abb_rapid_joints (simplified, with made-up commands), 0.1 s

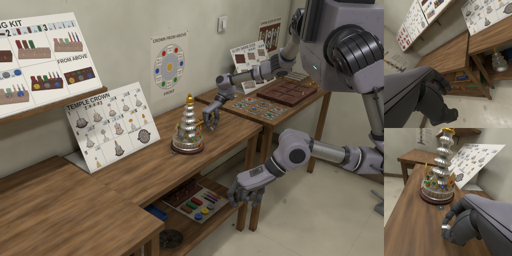R joints -5 46 62 98 -55 -56, 339 -513 41, -10 34 -93, 95 30 0, 0, tips 13 36 124, 21 58 125, 5 44 70, -11 40 61, -27 38 56. L joints -34 5 138 0 -63 0, 297 288 197, 6 6 -100, -100 5 -5, 40, tips 15 -19 124, 23 -75 125, 5 -74 125, -11 -40 66, -27 -38 59. Torso joints 660. Base. Camera 499 1170 888, -3 -89 -45, -100 1 5
T_ROB_R: MoveAbsJ [-5.2,45.7,62.5,98.0,-55.4,-55.7], v10, fine, tool0;
T_ROB_R: g_MoveTo 0.4;
T_ROB_R: Set_thumb [13.4,35.5,124.0];
T_ROB_R: Set_index [21.5,58.4,124.9];
T_ROB_R: Set_middle [5.0,43.5,69.5];
T_ROB_R: Set_ring [-11.4,40.1,61.4];
T_ROB_R: Set_little [-27.2,38.0,55.6];
T_ROB_L: MoveAbsJ [-34.2,4.6,137.5,0.0,-63.3,0.2], v10, fine, tool0;
T_ROB_L: g_MoveTo 40.0;
T_ROB_L: Set_thumb [14.7,-19.3,124.3];
T_ROB_L: Set_index [23.0,-74.6,125.3];
T_ROB_L: Set_middle [5.0,-74.1,125.1];
T_ROB_L: Set_ring [-11.3,-40.1,65.8];
T_ROB_L: Set_little [-27.1,-37.7,59.3];
Set_torso [659.6];
Set_base [0.0,0.0,0.0];

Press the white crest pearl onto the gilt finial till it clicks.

T_ROB_R: MoveAbsJ [-13.4,50.6,72.4,110.6,-50.1,-69.4], v600, fine, tool0;
T_ROB_R: g_MoveTo 0.0;
T_ROB_R: Set_thumb [17.4,46.5,121.0];
T_ROB_R: Set_index [20.4,47.4,121.0];
T_ROB_R: Set_middle [5.0,43.5,66.6];
T_ROB_R: Set_ring [-11.4,40.6,58.4];
T_ROB_R: Set_little [-27.2,38.5,53.7];
T_ROB_L: MoveAbsJ [-34.1,4.5,137.5,-0.1,-63.3,0.1], v10, fine, tool0;
T_ROB_L: g_MoveTo 40.5;
T_ROB_L: Set_thumb [14.8,-19.3,124.4];
T_ROB_L: Set_ring [-11.5,-40.0,65.9];
T_ROB_L: Set_little [-27.5,-38.0,58.5];
Set_base [0.0,0.1,0.0];
